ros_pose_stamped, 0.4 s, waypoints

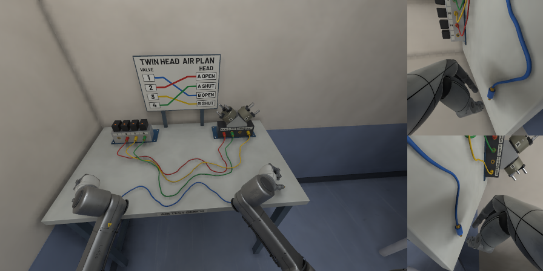R 471 -403 898, -9 -80 -59, 99 -12 1, 11, tips 15 31 134, 16 70 135, 7 47 80, -11 44 71. L 563 408 897, 10 80 -59, -99 12 0, 11, tips 15 -31 134, 16 -70 136, 7 -47 80, -11 -44 71. Base. Camera 138 -16 1482, 76 -14 -63, -18 -98 0
right_pose: {position: {x: 0.4707, y: -0.4030, z: 0.8983}, orientation: {x: 0.668, y: 0.590, z: -0.338, w: 0.303}}
right_gripper: {position: 0.0109}
right_thumb: {thumb_x: 0.0154, thumb_y: 0.0313, thumb_z: 0.1342}
right_index: {index_x: 0.0165, index_y: 0.0704, index_z: 0.1353}
right_middle: {middle_x: 0.0069, middle_y: 0.0465, middle_z: 0.0798}
right_ring: {ring_x: -0.0112, ring_y: 0.0438, ring_z: 0.0710}
left_pose: {position: {x: 0.5634, y: 0.4079, z: 0.8972}, orientation: {x: -0.592, y: 0.666, z: 0.301, w: 0.341}}
left_gripper: {position: 0.0114}
left_thumb: {thumb_x: 0.0153, thumb_y: -0.0308, thumb_z: 0.1341}
left_index: {index_x: 0.0163, index_y: -0.0703, index_z: 0.1355}
left_middle: {middle_x: 0.0071, middle_y: -0.0466, middle_z: 0.0801}
left_ring: {ring_x: -0.0107, ring_y: -0.0439, ring_z: 0.0710}
base: {forward: 0.0000, left: 0.0000, turn_left: 0.000}

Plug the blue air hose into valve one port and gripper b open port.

right_pose: {position: {x: 0.4692, y: -0.4055, z: 0.8606}, orientation: {x: 0.656, y: 0.603, z: -0.334, w: 0.307}}
right_gripper: {position: 0.0111}
right_thumb: {thumb_x: 0.0150, thumb_y: 0.0305, thumb_z: 0.1342}
right_index: {index_x: 0.0161, index_y: 0.0707, index_z: 0.1352}
right_middle: {middle_x: 0.0069, middle_y: 0.0466, middle_z: 0.0800}
right_ring: {ring_x: -0.0112, ring_y: 0.0439, ring_z: 0.0705}
left_pose: {position: {x: 0.5631, y: 0.4057, z: 0.8604}, orientation: {x: -0.591, y: 0.666, z: 0.301, w: 0.341}}
left_thumb: {thumb_x: 0.0155, thumb_y: -0.0309, thumb_z: 0.1341}
left_index: {index_x: 0.0163, index_y: -0.0708, index_z: 0.1357}
left_middle: {middle_x: 0.0070, middle_y: -0.0460, middle_z: 0.0798}
left_ring: {ring_x: -0.0106, ring_y: -0.0438, ring_z: 0.0711}
base: {forward: -0.0001, left: 0.0000, turn_left: 0.000}
